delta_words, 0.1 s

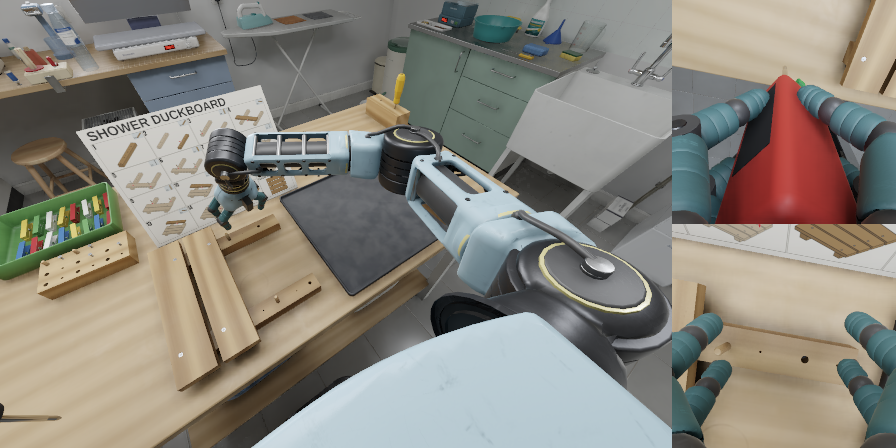R -239 461 409, -25 93 26, 71 0 70, 77, tips 18 -47 131, 19 47 131, -19 47 131, -19 -47 131. L -383 293 -3, 0 100 0, 70 0 71, 15, tips 22 15 128, 19 -16 130, -19 -15 129, -19 18 130. Base. Head -34 52. Camera 554, 0 78 62, 100 0 0

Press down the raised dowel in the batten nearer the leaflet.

R left 10 down 3 away 3 tipaway 1 tipleft 1 open 1t500499501i500501501m500500500r500500500 L right 1 up 1 tipaway 0 close 15t497470481i498543467m498543462r498455468 B500500500
